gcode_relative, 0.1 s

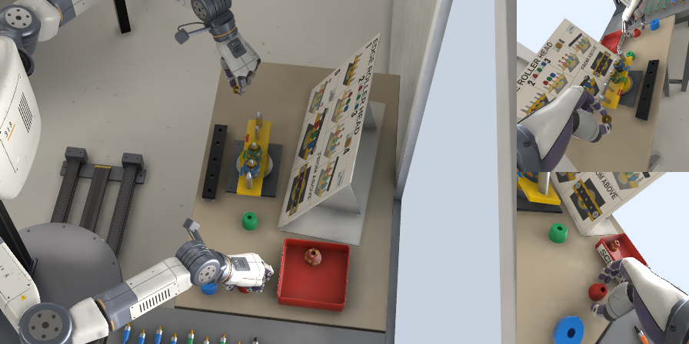R 646 -193 24, 0 0 -100, 88 48 -1, 50, tips 15 14 124, 24 79 125, 6 79 126, -10 40 66, -21 39 59. L 566 259 137, 0 0 -100, -73 68 0, 6, tips 15 -32 124, 16 -61 126, 7 -45 63, -10 -43 56, -22 -42 51. Base. Camera 798 -1005 1768, -8 53 -84, 99 13 -1

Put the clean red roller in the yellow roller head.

T1 G91 G1 X0.5 Y0.3 Z-0.9 A0.0 B0.0 C0.0 S50.2
T2 G91 G1 X0.0 Y0.0 Z0.0 A0.0 B0.0 C0.0 S0.0
